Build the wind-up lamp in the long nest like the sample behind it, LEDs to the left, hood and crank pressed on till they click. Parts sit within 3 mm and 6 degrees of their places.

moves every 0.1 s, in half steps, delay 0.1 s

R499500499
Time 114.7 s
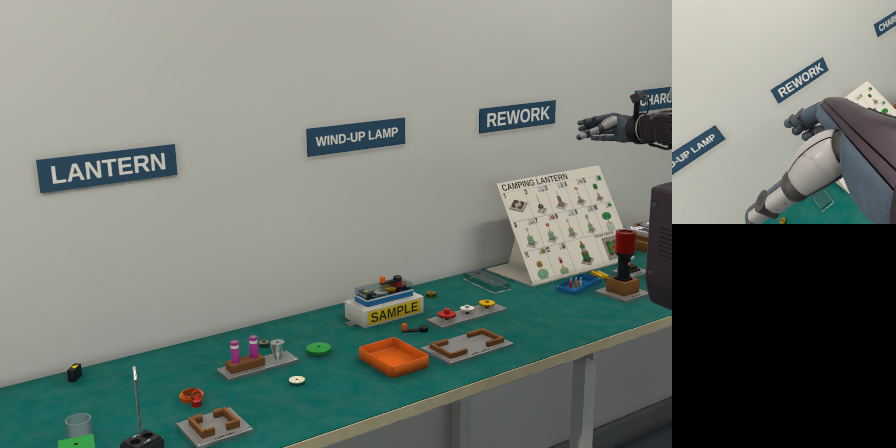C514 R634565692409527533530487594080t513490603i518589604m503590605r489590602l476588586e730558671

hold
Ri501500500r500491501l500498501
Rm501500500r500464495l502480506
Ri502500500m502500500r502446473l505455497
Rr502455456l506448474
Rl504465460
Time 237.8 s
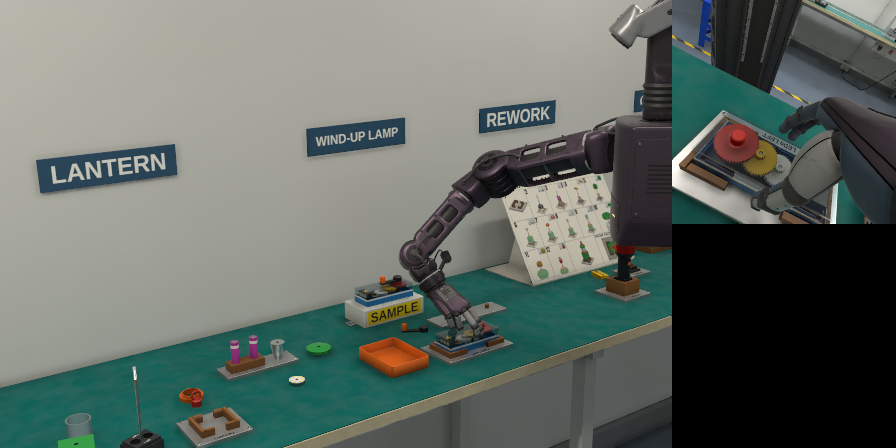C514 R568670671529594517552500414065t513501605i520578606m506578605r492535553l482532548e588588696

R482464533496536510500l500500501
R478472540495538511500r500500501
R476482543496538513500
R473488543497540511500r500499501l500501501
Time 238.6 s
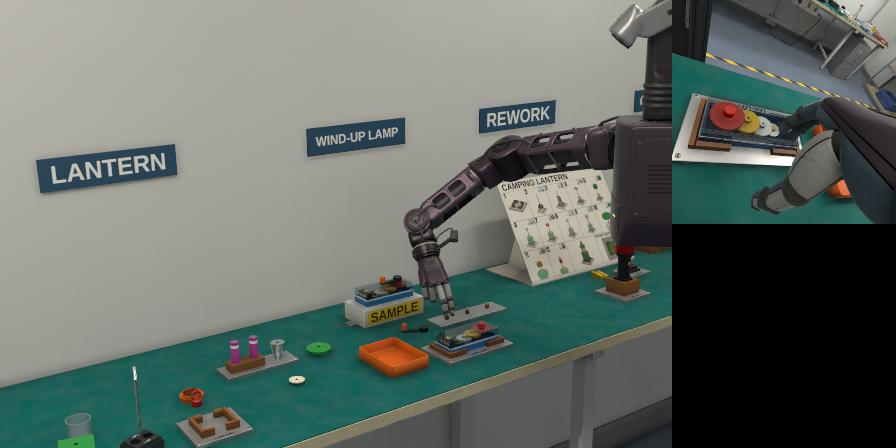C514 R557662687517598500502500400065t513501605i520578606m506578605r492534555l482533550e600582711

R474502545502538513500
R473504543503538514500
R474510542505538513500
R474516542505538513500
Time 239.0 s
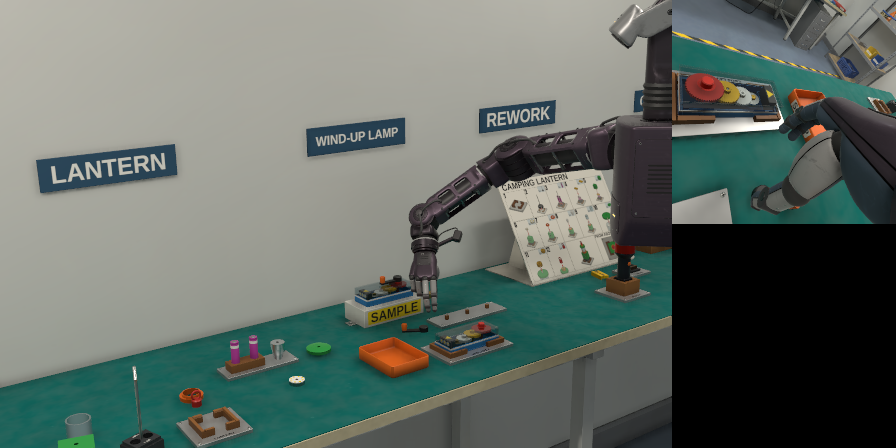C514 R551663696508600498476500403065t513501605i520578606m506578605r492534555l482533550e605583715

R478526535505536513500
R484534526505530510500
R492530514504520507500
hold
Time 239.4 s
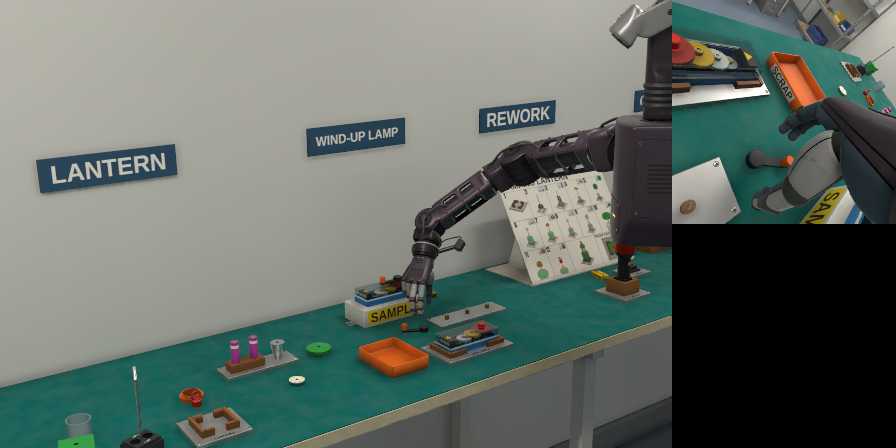C514 R547669703501600500454500411065t513501605i520578606m506578605r492534555l482533550e608587716

hold
R503498497500500500500
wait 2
Rt500499500i499502500m499492499
Rt500495500i496506500m498477491
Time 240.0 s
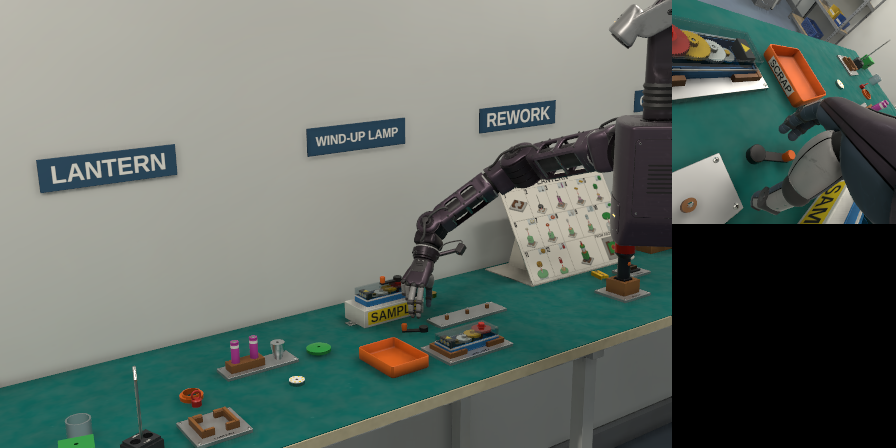C514 R547670703500600500452500412065t513501605i520578606m506578605r492534555l482533550e608588716

Rt500491499i494509499m499462473
Rt500490499i494509498m500469465
Rm501482468
hold
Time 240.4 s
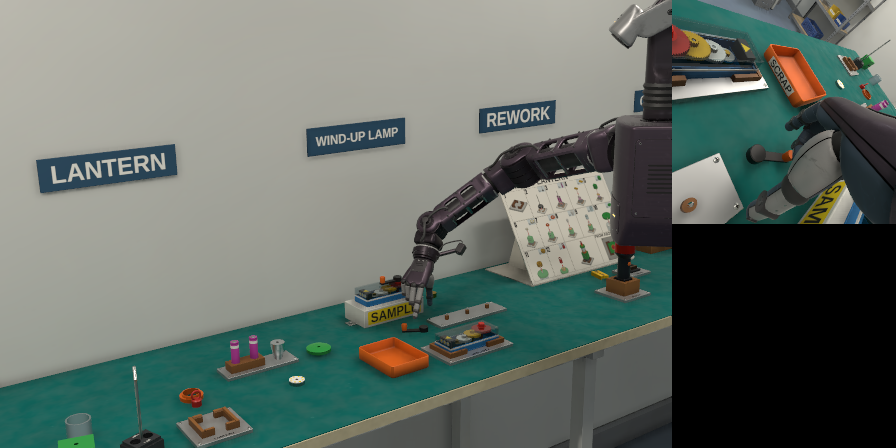C514 R547670703500600500452500412060t513491604i514588604m504540575r492534555l482533550e608588716

Rm501498492
hold
hold
Rm500500499
hold
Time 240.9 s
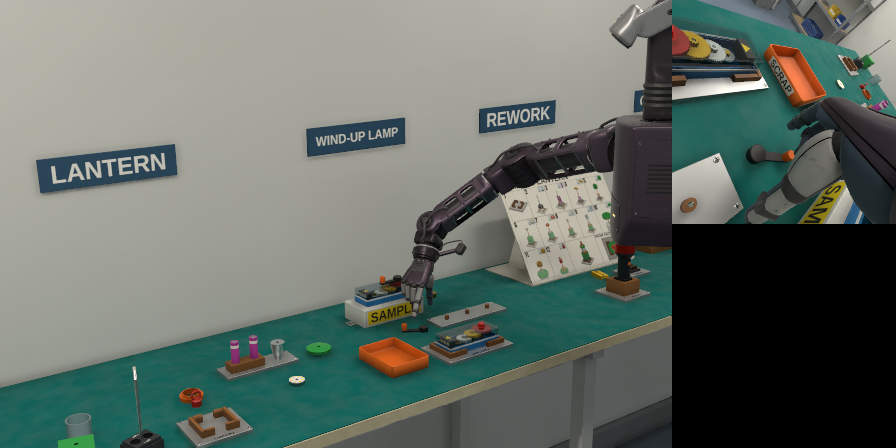C514 R547670703500600500452500412061t513490603i513589604m505537562r492534555l482533550e608588716

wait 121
R501502493t500515501i500485501
R501506490t500516501i500483501
R501508487t500514501i500485501
R501508487t500511500i500487500
R502508486t500511500i500494500
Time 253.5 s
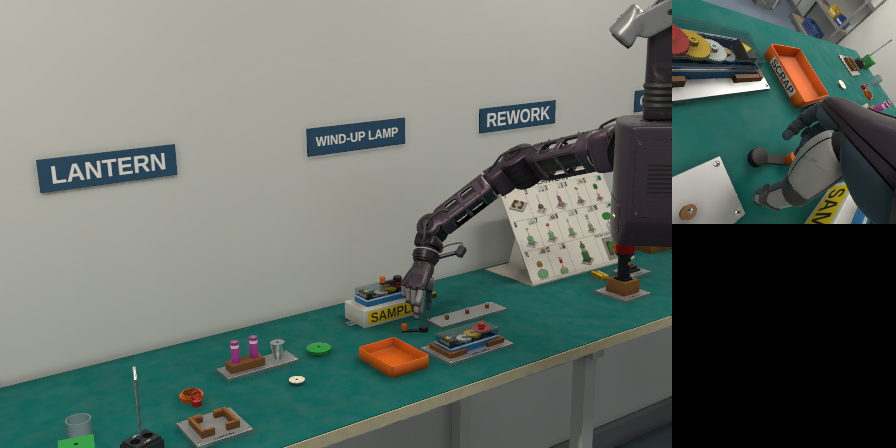C514 R547672702500600500452500412037t513505605i513572605m505537562r492534555l482533550e608588716

R502508486t500505500i500495500
R503508489500498500500t500503500i500496500
R501510490t500502500
R500510492t500503500
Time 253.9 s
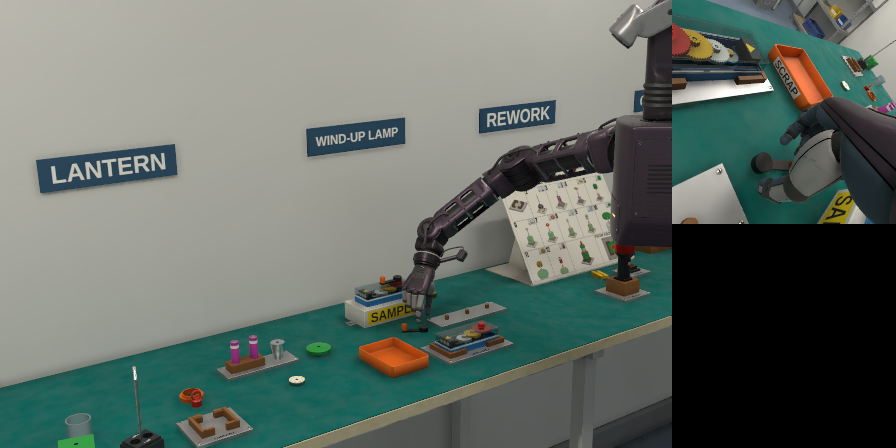C514 R547674700500600500453500412026t513512605i513565605m505537562r492534555l482533550e608589715

R501510493t500503500i500496500
R501512496t501515497i501485497m500500498r500500498l500500498
R501512496t500501500i500501500m500499500r500501500l501500500
R501512496m500500501r500500501
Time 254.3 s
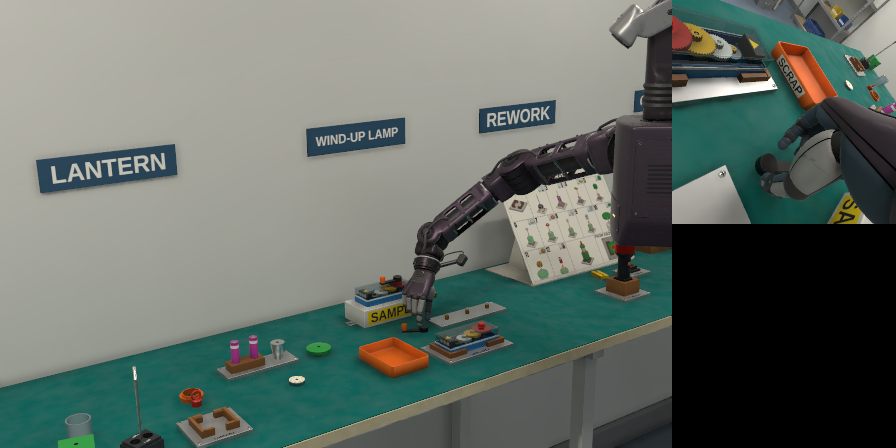C514 R547677699500600500453500412011t513522604i513555604m505537561r492534554l482533549e607592714

R501512496m500500501r500500501l500500501
R501512499
R501512499
hold
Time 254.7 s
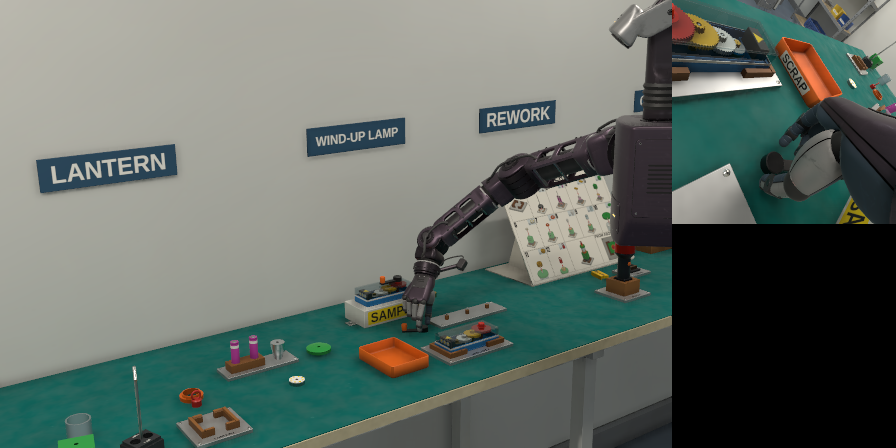C514 R547679699500600500453500412021t513516605i513563605m505537562r492534556l482533550e606594713

hold
hold
Rt500508500i500494500
Rt500513500i500488500
hold
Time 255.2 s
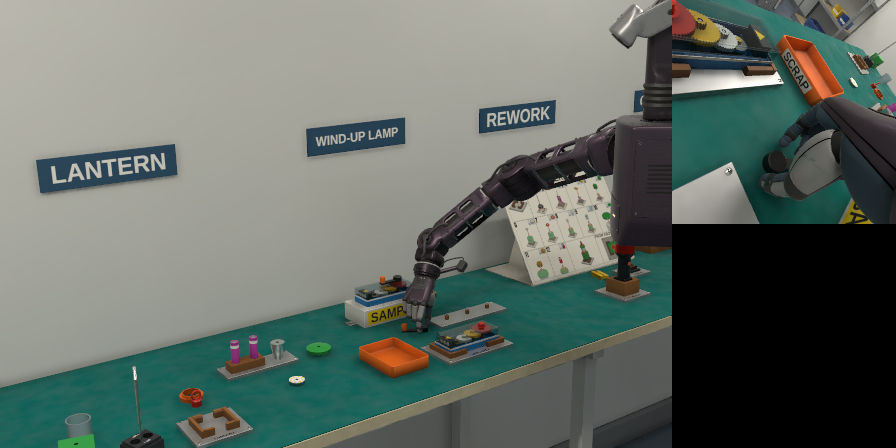C514 R547680699500600500453500412014t513521605i513559605m505537562r492534556l482533550e606594712

Rt500505500i500495500
Rt500503499i500497499
Rt501509497i501491497m500500498r500500498l500500499
Rt501514495i502486495m500500497l501500498
Rt501515495i502485495r500500497
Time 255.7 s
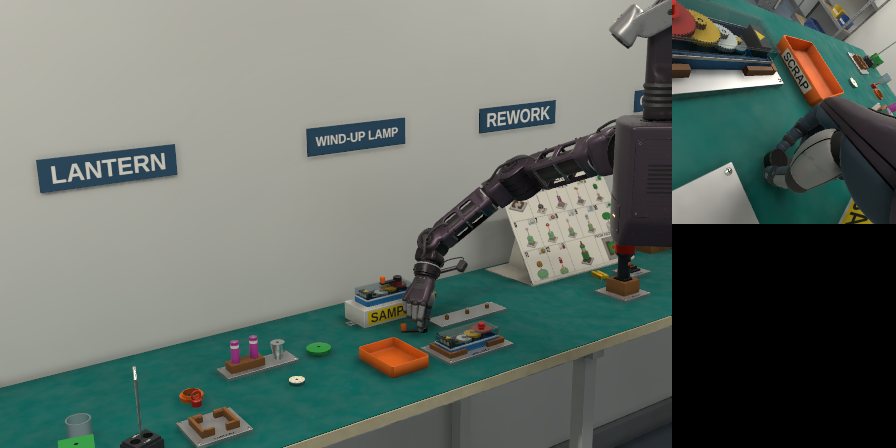C514 R547680699500600500453500412008t513525605i513555605m505537561r492534555l482533550e606594712

R501496499t501516495m500500497l501500498
R501480499500498500500m500500497r500500498l501500498
R504458496500494500500r500500498
R512432490500484500500m500500497r500500498l500500498
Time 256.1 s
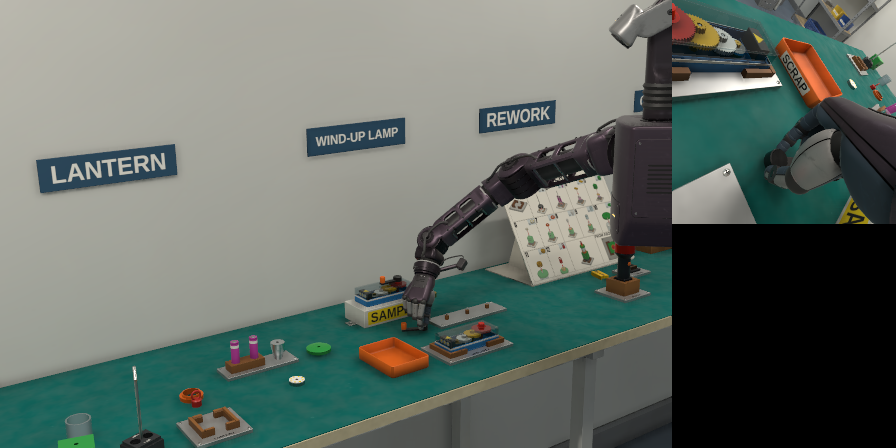C514 R547677699500600500454500411007t512525604i513554605m506537558r492534552l483533547e606594713

R528418479500474500500
R549424463500466500500m500500497r500500498l500500498
R568438449500464500500e535440533
R583464438500464500500e533454526
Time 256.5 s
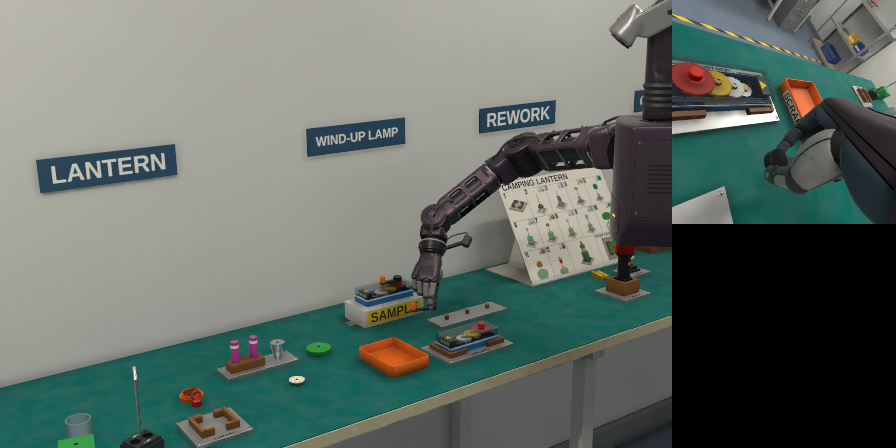C514 R554663694500600500471500404007t512525604i513554605m506537555r492533550l482533545e611582720

R589484433500464500500m500501498r500501498l500501499
R589504433499464499500
R582514437499468499500
R560524455499476499500
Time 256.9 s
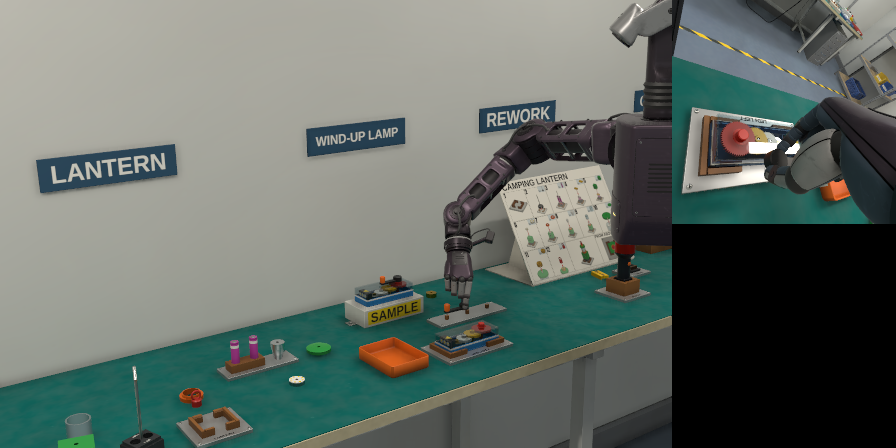C514 R571660681499600500495500400008t512525604i513554605m506538553r492534548l482534544e616575724

R535528472500486500500
R517522485r499501499l500501499
hold
R501502499499500499500
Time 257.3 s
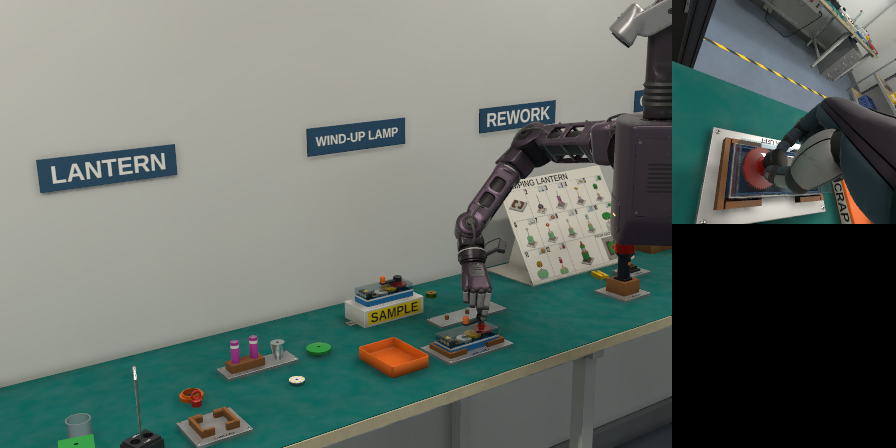C514 R578665677499600500504500400008t512525604i513554605m506538552r492535548l482535543e617577724

hold
hold
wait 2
R501502499501504501500
R503504500501506501500
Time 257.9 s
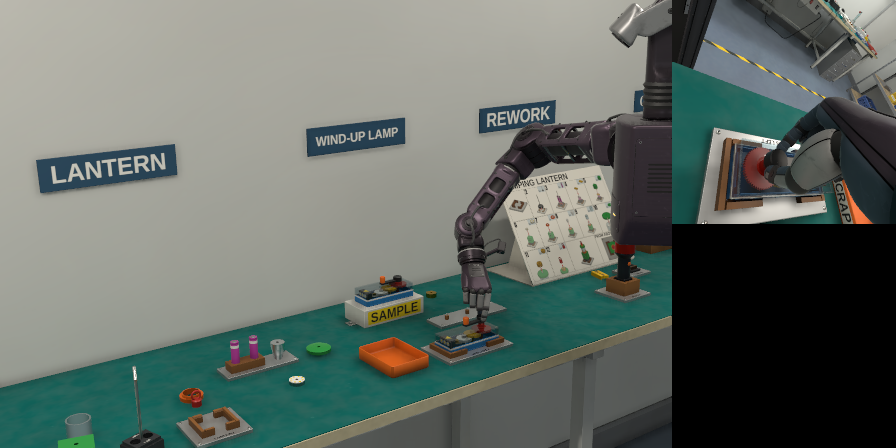C514 R578665677500600499504499400008t512525604i513554605m506538552r491535547l482535543e617578724

R501506501
R501506499
R500506497
R500506497
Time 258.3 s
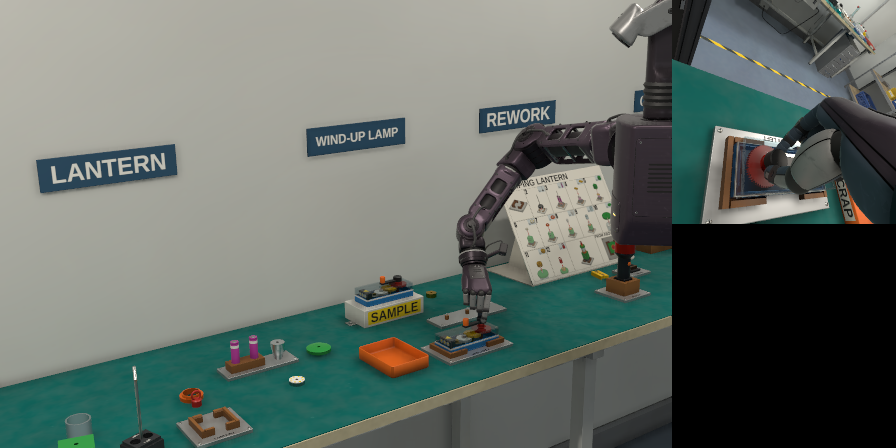C514 R578666677499600500501500400008t512525604i513554605m506538552r491535547l482535543e617578724

R501508499
R501506499
hold
hold
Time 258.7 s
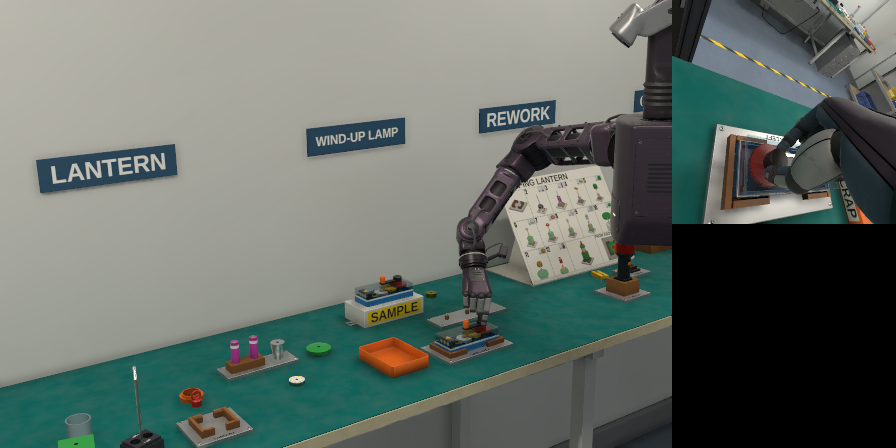C514 R578668677499600500501500400008t512525604i513554605m506538552r491535547l482535543e617579724

hold
hold
R501502499
hold
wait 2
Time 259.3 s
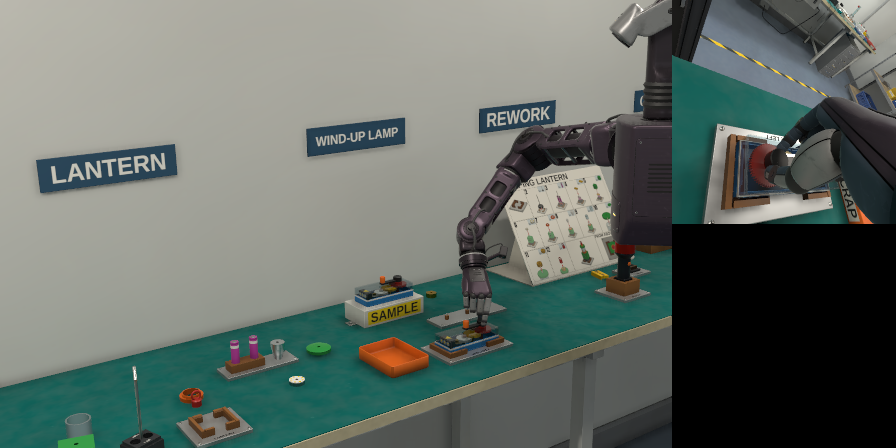C514 R578668677499600500501500400008t512525604i513554605m506538552r491535547l482535543e617579724

Rt501508498i501493498
Rt501500500i500499500
Rt500498500i500502500
Rt500496500i500504500
Rt500496500i500504500
hold
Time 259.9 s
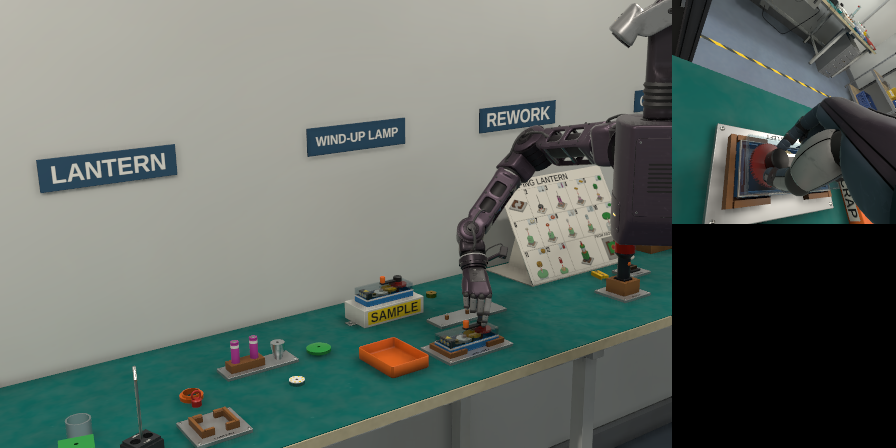C514 R578668677499600500501500400012t512522605i512557605m506538552r491535547l482535543e617579724

Rt500497500i500501500m500499504r500500501l500500502
Rm500499505r500499505l500499503
R500494497r500499504l501497504
R500486497m500500505l501498504
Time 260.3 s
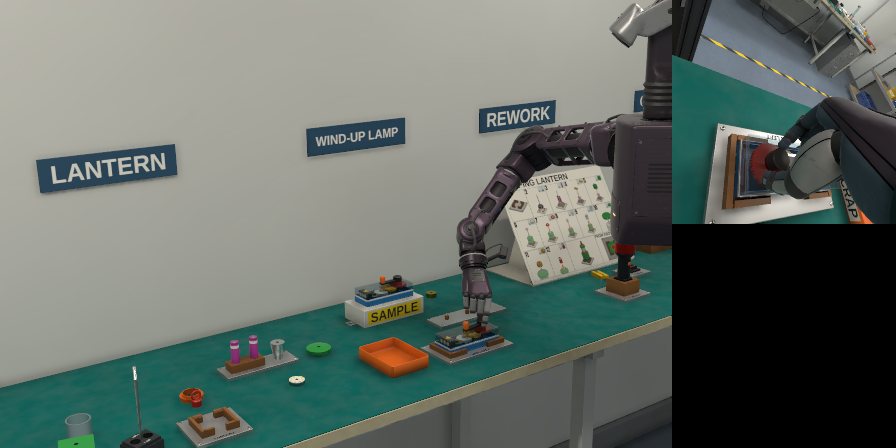C514 R578668677499600500501500400016t512519605i512559605m506537557r491534551l482534546e617579724

R500480497t501500500m500500505r500500502l500500503
R500478497l500500502
R498484496r500500502
Rr500500502l500500501
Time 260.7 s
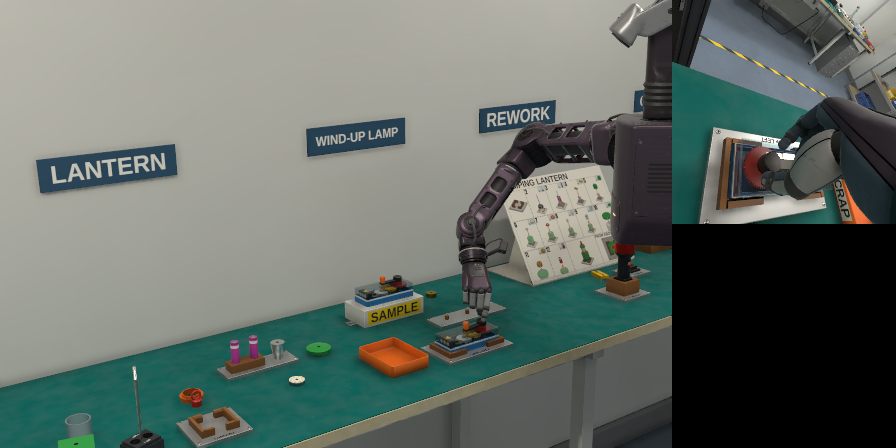C514 R578665677499600500501500400016t513519605i513559605m506537561r491534553l482533549e618577724

Rm500500501l501500501
Rr500500502
hold
R501498499t500505500i500495500
hold
Rt500505500
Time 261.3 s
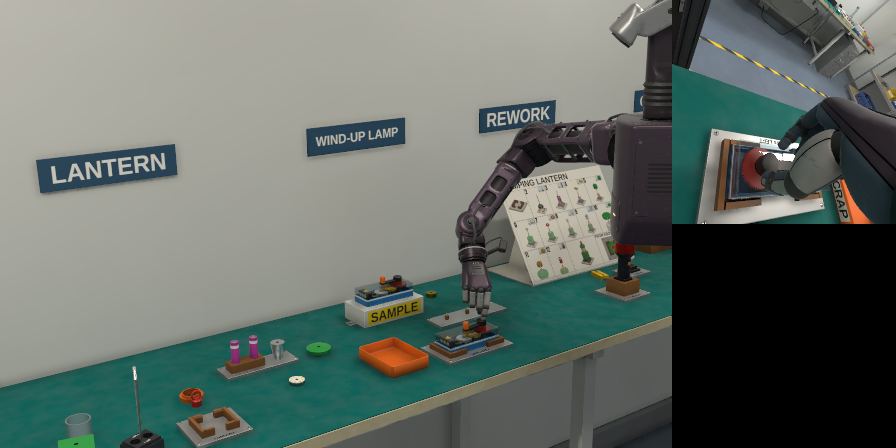C514 R578664677499600500501500400013t513521605i513557605m506536562r491534555l482533550e618577724

Rt500505500i501495500
Rt500504500i501495500
Rt500504500
Rt500505500i500495500
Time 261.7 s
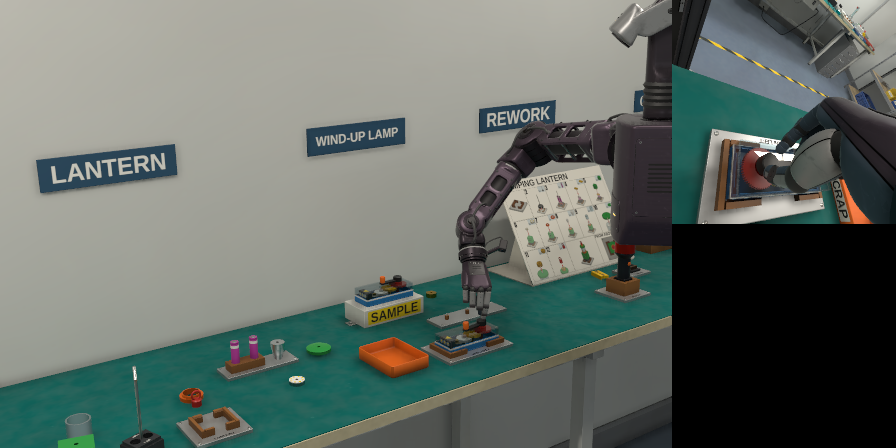C514 R578664677499600500501500400006t513526605i513552605m506537562r491534555l482533550e618577724

Rt500502500i500499500
Rt500506498i501493498m500500499r500500499
Rt500503499i500497499m499500500r500500501
Rt500508498i501493498m500500499r500500499l500500499
